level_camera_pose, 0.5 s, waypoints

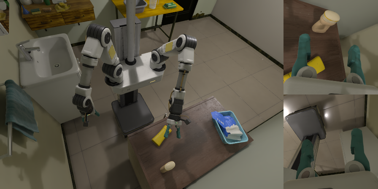R -252 784 353, 0 100 0, -90 0 -43, 72. L 224 754 239, -10 51 -85, -93 -36 -11, 72. Camera 1741, 6 83 56, 100 -7 0
R437696338500600500410500457072 L556688310490551415407464489072

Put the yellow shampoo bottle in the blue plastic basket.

L557694315501568427440442445072
